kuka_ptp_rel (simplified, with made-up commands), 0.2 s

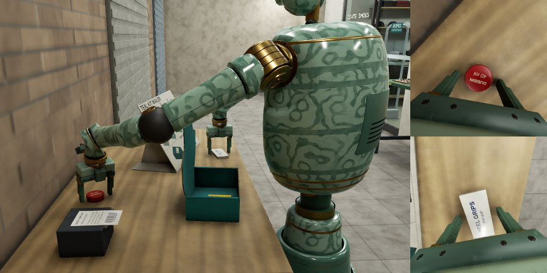R joints 84 18 -114 65 110 -70 101, 537 -144 18, 0 0 -100, -53 -85 0, 79. L joints 50 51 -53 59 90 -75 12, 539 480 19, 19 -3 -98, -18 -98 0, 84. Torso joints 350. Base. Camera -454 1024 525, 65 -71 -27, -73 -68 0

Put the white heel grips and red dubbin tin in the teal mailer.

L: PTP_REL {A1 0.06, A2 -0.11, A3 -0.01, A4 -0.18, A5 -0.03, A6 0.01, A7 -0.07}
